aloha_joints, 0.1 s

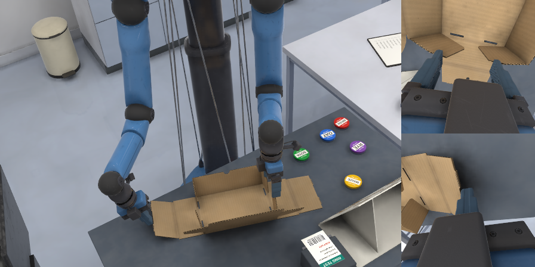R joints 10 15 83 19 -104 -17, 508 -219 45, -6 34 -94, 18 -92 -34, 0. L joints -4 -1 115 0 -111 -76, 427 195 99, 6 0 -100, -98 -19 -6, 85. Torso joints 704. Base. Camera 1525 112 1412, -72 -8 -69, -1 99 -11
[-0.061, -0.012, 2.005, -0.005, -1.940, -1.320, 0.91, 0.174, 0.266, 1.442, 0.338, -1.823, -0.297, 0.00, 0.704, 0.000, 0.000, 0.000]

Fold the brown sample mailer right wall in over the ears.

[-0.060, -0.021, 1.979, -0.007, -1.915, -1.330, 0.75, 0.172, 0.267, 1.436, 0.336, -1.819, -0.296, 0.00, 0.703, 0.000, 0.000, 0.000]
